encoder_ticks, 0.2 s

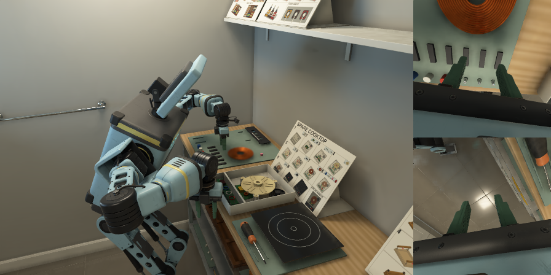R joints 149 73 -112 135 -76 90 -32, 351 -306 152, 0 1 -100, 100 4 0, 44. L joints 122 84 -93 137 93 -92 71, 334 352 99, 0 0 -100, 31 -95 0, 54. Torso joints 410. Base. Camera 520 -1174 855, -16 89 -42, 99 16 -4
3744,2874,777,3581,1184,3070,1683,44,3438,3005,994,3612,3100,1006,2858,54,410,0,0,2048

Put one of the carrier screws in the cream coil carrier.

3744,2880,776,3581,1182,3071,1678,44,3440,3000,995,3615,3102,1004,2865,54,410,-2,-12,2056
